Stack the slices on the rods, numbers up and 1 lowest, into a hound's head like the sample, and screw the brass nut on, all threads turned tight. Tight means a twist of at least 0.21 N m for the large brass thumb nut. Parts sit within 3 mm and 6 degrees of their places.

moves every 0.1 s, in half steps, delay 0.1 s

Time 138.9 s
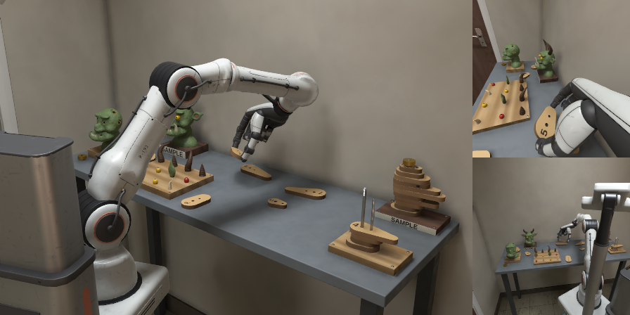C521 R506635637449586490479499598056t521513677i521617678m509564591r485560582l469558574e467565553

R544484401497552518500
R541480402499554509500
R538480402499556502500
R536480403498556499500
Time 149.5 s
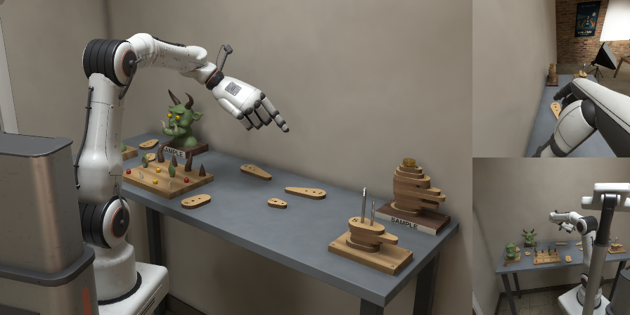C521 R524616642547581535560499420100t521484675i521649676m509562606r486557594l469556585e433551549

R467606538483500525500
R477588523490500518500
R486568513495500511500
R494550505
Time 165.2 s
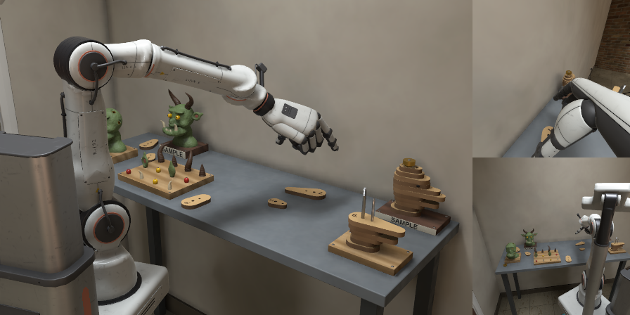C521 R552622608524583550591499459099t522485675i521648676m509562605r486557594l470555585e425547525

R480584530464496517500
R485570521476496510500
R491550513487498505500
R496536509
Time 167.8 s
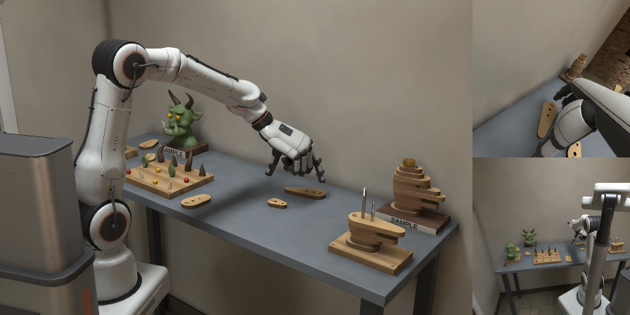C521 R547647615510597523592499462098t521485675i521647676m509562605r486557594l470555585e440550540

R532530486t500502501
R529534486
R521534490
R509526494
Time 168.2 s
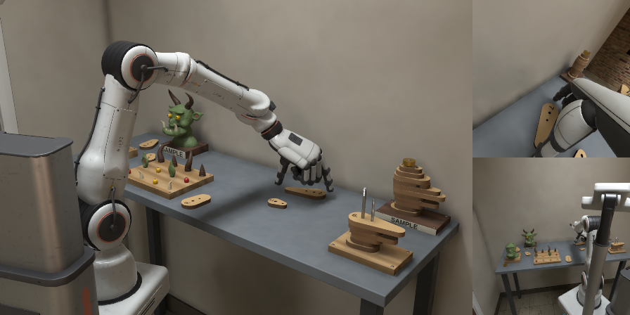C521 R554655612510597524593500462095t521487676i521645677m509562605r486557594l470555585e444552542

R502518497501500498500
R498512499
R498508499
R498504499
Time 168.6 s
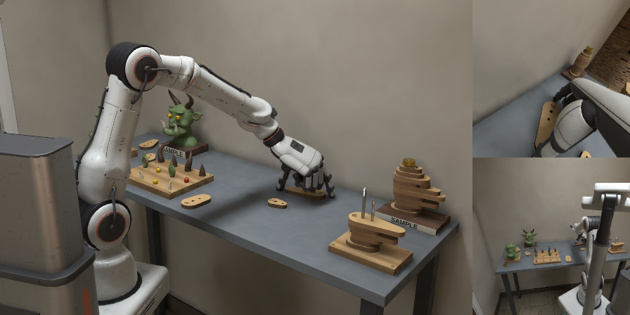C521 R554658612510597524593500462095t521487676i521645677m509562605r486557594l470555585e445552543

hold
Rt500501500
hold
R500502500
hold
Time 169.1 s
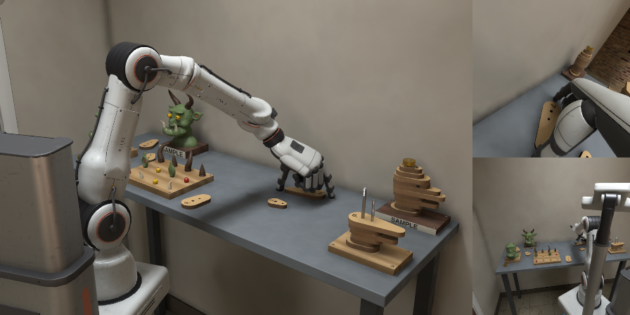C521 R554658612510597524593500462096t521486676i521645677m509562605r486557594l470555585e445552543

hold
Rt500502501
Ri501498501
Rt500503501i501496501
R498502499t500506501i500491502
R498500499t500511501i500488501
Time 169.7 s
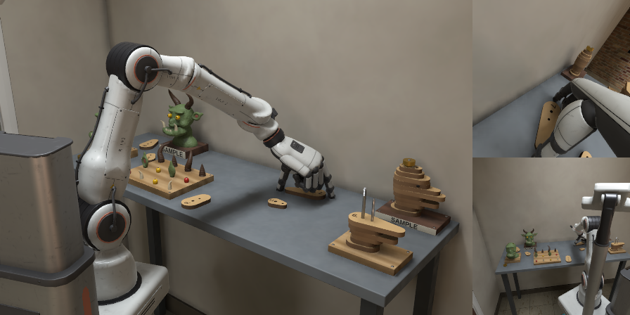C521 R554658612510596524593500462095t521487676i522644677m509562605r486557594l470555585e445552543

R498500499t500514501i499486501
Rt500513500i500489500
R498502499t500503501i500499501r500500499
Rt499507502i500495501m500500498r500501497l501501498
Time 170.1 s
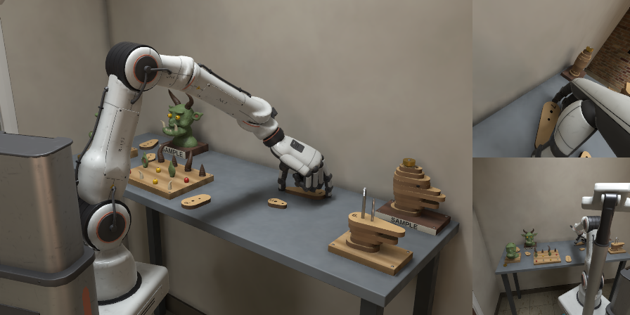C521 R554658612510596524593500462084t522493676i521635678m509562605r486557594l470555585e445552543

Rt499511503i500489502m500499495r500500496l501501496
Rt499511502i500487502r500500496
Rt499512502m500500495r500500496l501501496
R498502499m500500495r500500496l501501496
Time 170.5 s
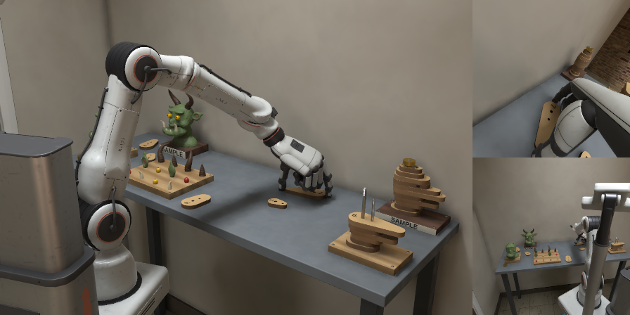C521 R554657612510596524593500462083t522494677i521635678m509561600r486557590l470556581e445552543

R498498499m500500496r500500496
R498492499i501488501m500500496r500501496l500501497
R498484499m500500496r499501496l500501497
R498478499500500500500m500500496r499501496l500501497
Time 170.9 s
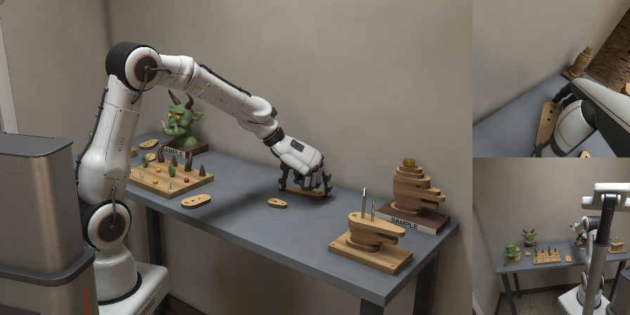C521 R554657612510597524593500462083t521494677i522635678m509561594r486558585l470558576e445552542

R498474499m500501497r499501497l500501497
R498472499
R495468497504496498500t501512502m500502498r500502498l500501498
R490464493509490497500
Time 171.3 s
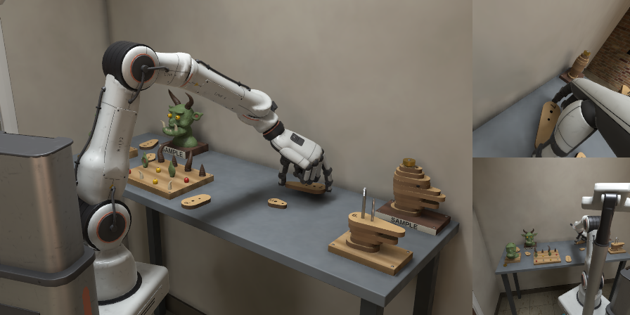C521 R554651612510596524593500462084t521494677i522635678m509562591r486558581l469559573e442551540

R485462487521480495500
R481464482529472493500r499502499
R483474483529474493500
R486480488525480495500
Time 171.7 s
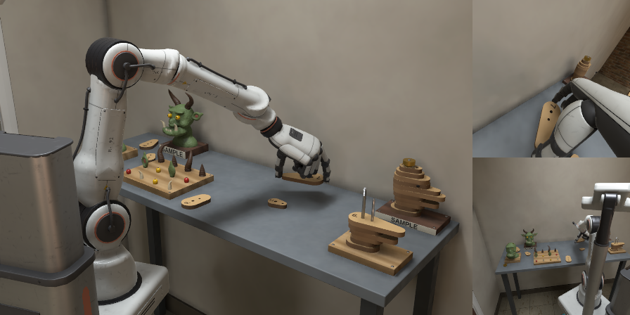C521 R550644610509591541597500478084t521494677i522635678m509564589r486561579l469560572e433548530

R490488490521486498500
R492490490516490499500
R493494493511490498500
R495492497511492498500
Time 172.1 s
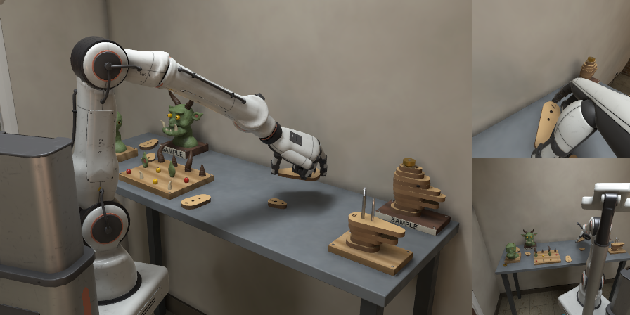C521 R548641609506585553599501487084t521494677i522635678m509564589r485561579l469560572e430547527

R496496495510494500500
R496496495507494500500
R496496495507494500500
R495496497507492500500
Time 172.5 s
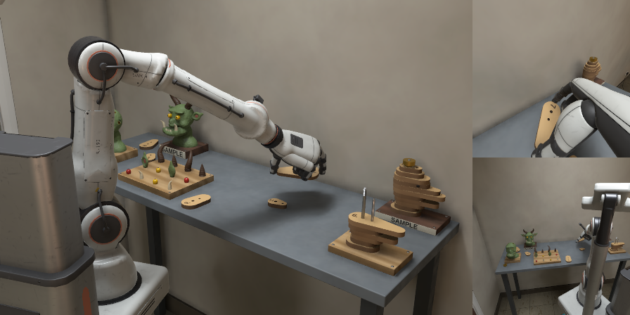C521 R548640608504581559600500493084t521494677i522635678m509564589r485561579l469560572e429547526

R493496495507492500500
R495494497510492500500
R493494495512490501500
R493492495512488501500
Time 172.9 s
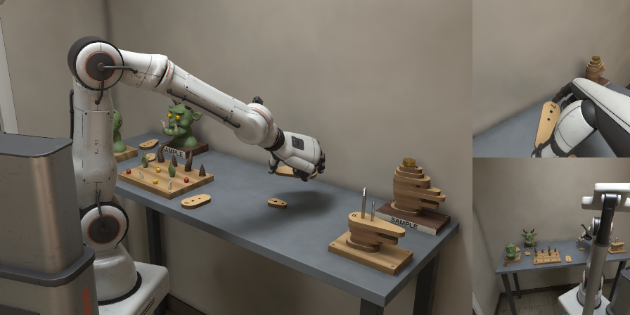C521 R546639608500577564600500500084t521494677i522635678m509564589r485561579l469560572e429547525

R490490493516482501500
R487490491523474502500
R486486488527466504500
R485482490525460505500
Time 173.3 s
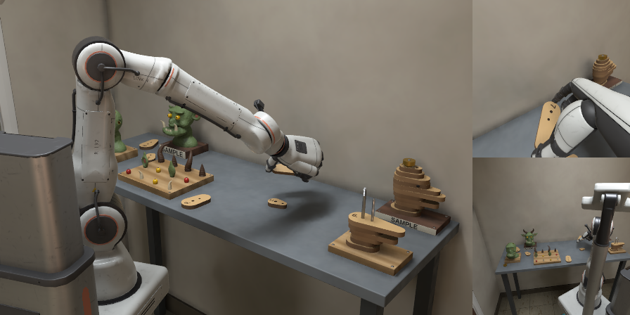C521 R543637607488567573599500516084t521494677i522635678m509564589r485561579l469560572e434547525

R482480490517452504500
R477480491508446503500
R475478495502442504500
R473480496501440503500
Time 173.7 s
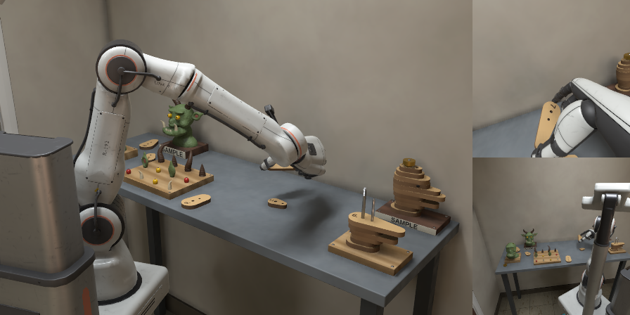C521 R538631605461560570587499550084t521494677i522635678m509564589r485561579l469560572e448550526

R473482496501440503500
R472484498501440503500
R470484501501440503500
R467484502499440502500
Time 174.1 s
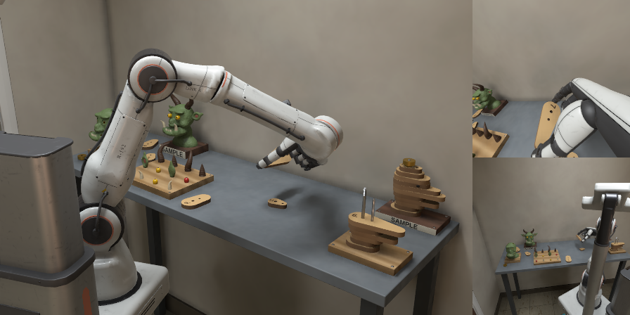C521 R531627603435560547557499582084t521494677i522635678m509564589r485561579l469560572e463557529

R465486505499440502500
R463486508498442503500
R462488510498440503500
R460488512499440502500
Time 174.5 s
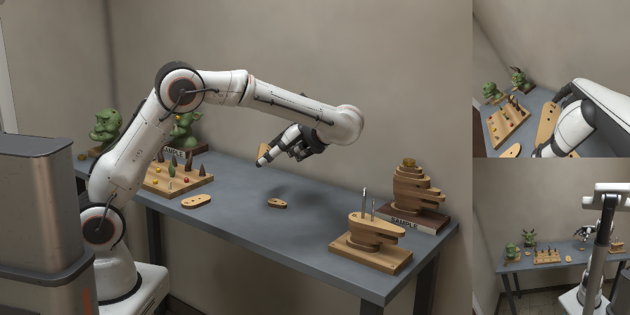C521 R524625603422560519523499597084t521494677i522635678m509564589r485561579l469560572e472563534

R455486515499442497500
R454482517501444488500
R455480520503448478500
R456480521508452471500
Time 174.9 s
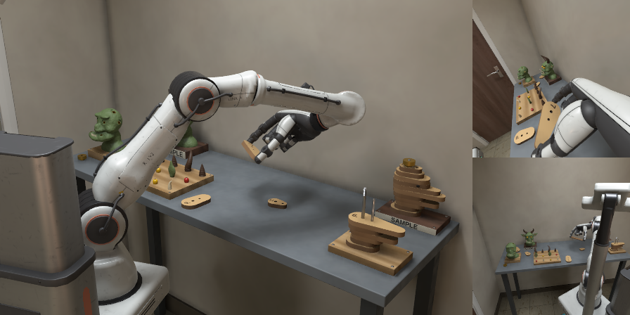C521 R514621605427566483476498597084t521494677i522635678m509564589r485561579l469560572e477570546

R455476520511456466500
R457476519515460464500
R460476519521462463500
R464474521525462464500
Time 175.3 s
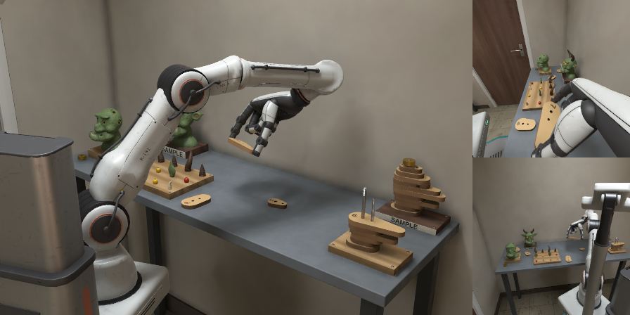C521 R507618609454584471446499584084t521494677i522635678m509564589r485561579l469560572e467563549

R466470525526464469500
R468470529524468473500
R476474527517480483500
R483478525
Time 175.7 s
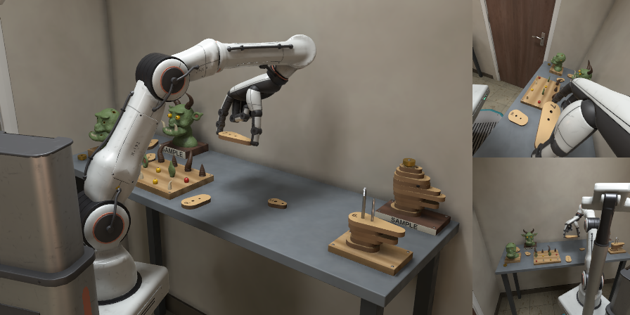C521 R501612615482596480426500568084t521494677i522635678m509564589r485561579l469560572e457558548

R493486514
R497494505t502512502i500488502
hold
hold
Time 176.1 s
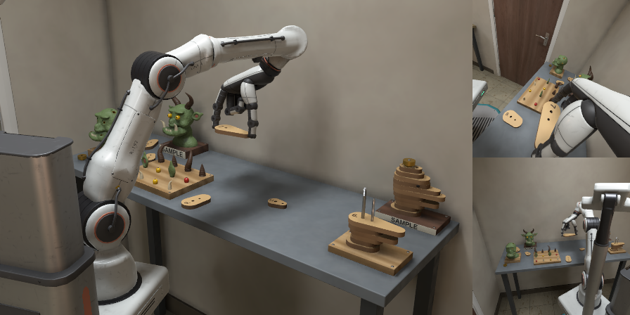C521 R500610618483597481425500567084t522494677i522635678m509564589r485561579l469560572e457558549

hold
hold
Rt499512501 B499499500
B497494500
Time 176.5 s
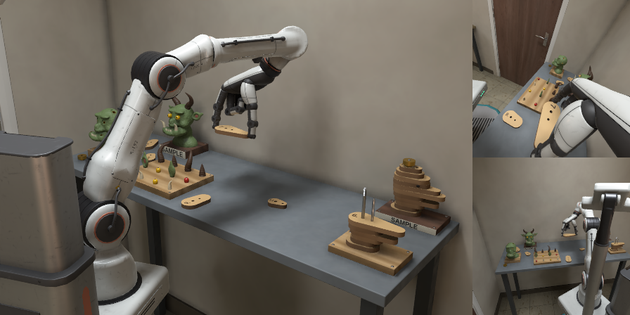C521 R500610618483597481426500567084t523493677i521635679m509564589r485561579l469560572e457558549

B494487500
B491479500
B488471500
B485464500
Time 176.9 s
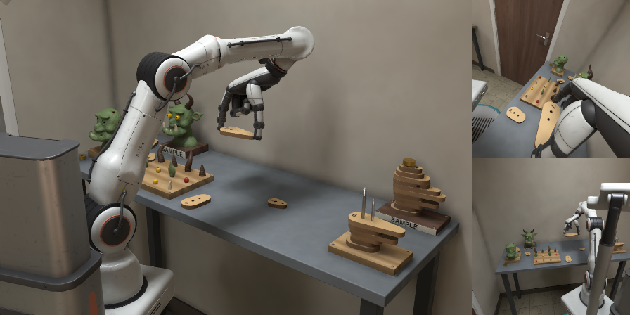C521 R506610612483597481425500567084t522494676i521635679m509564589r485561579l469560572e464558543

B483458500
B480452500
B478448500
B475443499
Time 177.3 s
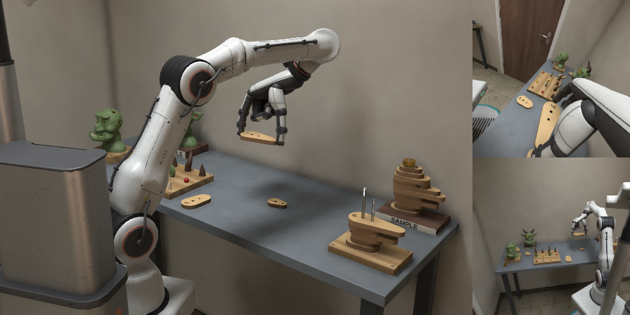C521 R523610597483597481425500567084t522494676i521635679m509564589r485561579l469560572e481558528

B474440499
B473437500
B473436500
B473436500
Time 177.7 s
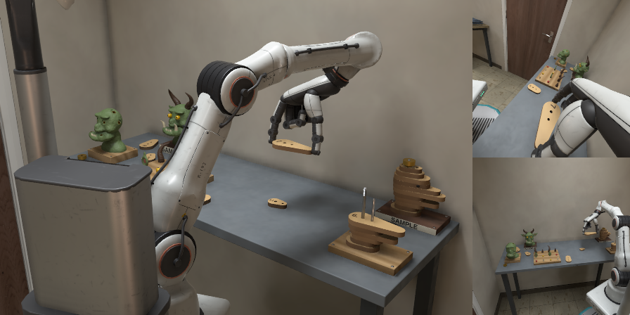C521 R543610580483597481426500567084t522494676i521635679m509564589r485561579l469560572e497558513

B473435500
B474438500
B474440499
B476444499
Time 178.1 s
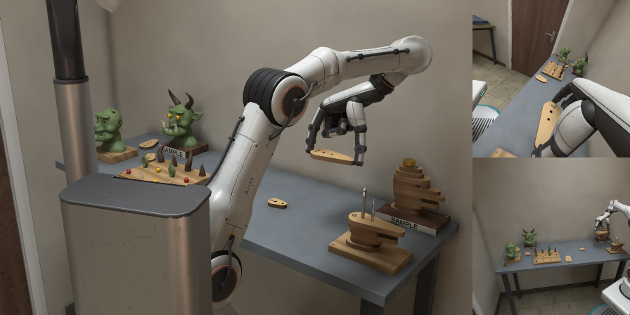C521 R568610557482597481426500567084t522494676i521635679m509564589r485561579l469560572e525558488

B478448500
B480452500
B482458500
B485464500
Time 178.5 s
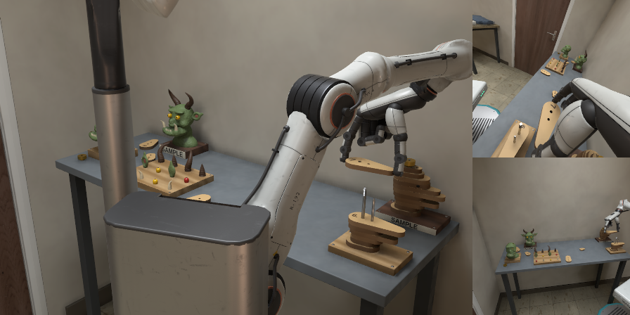C521 R585610542482597481426499567084t522494676i521635679m509564589r485561579l469560572e543558473

B487470500
R497498501498498499500 B491478500
R496498499 B494487500
B497494500
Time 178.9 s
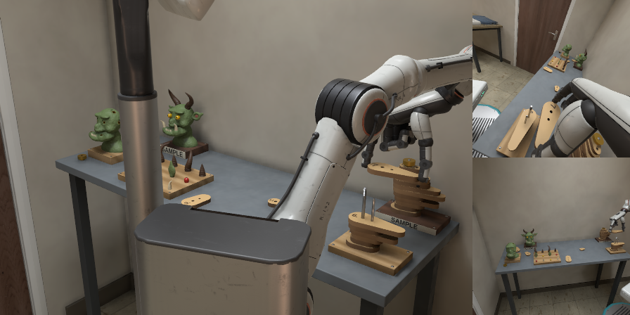C521 R593610534483597481425500566084t522494676i521635679m509564589r485561579l469560572e551559466

hold
hold
hold
hold
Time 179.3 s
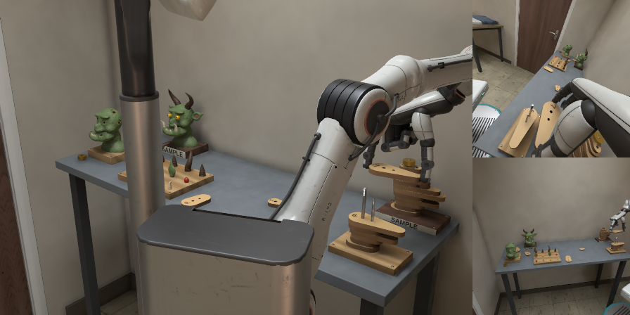C521 R593610534483597480425500566084t522494676i521635679m509564589r485561579l469560572e551559466

R481500485
R463502472
R450502463
R450506463t499512502
R460512470
